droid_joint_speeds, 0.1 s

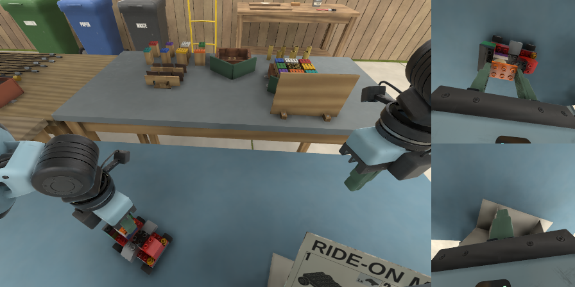R joints 133 69 -88 135 105 -98 -117, 354 -282 1002, 0 0 -100, 8 -100 0, 0. L joints 125 46 -107 128 86 -77 46, 394 181 868, 1 -1 -100, -58 -82 0, 47. Torso joints 391. Base. Head -7 46. Camera 199 -10 1296, 69 -8 -72, -12 -99 0

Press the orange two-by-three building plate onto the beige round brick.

[0.00, 0.00, 0.00, 0.00, 0.00, 0.00, 0.00, 0.99, 0.00, 0.00, 0.00, 0.00, 0.00, 0.00, 0.00, 0.66, 0.000, 0.000, 0.000, 0.00, 0.00, 0.00]
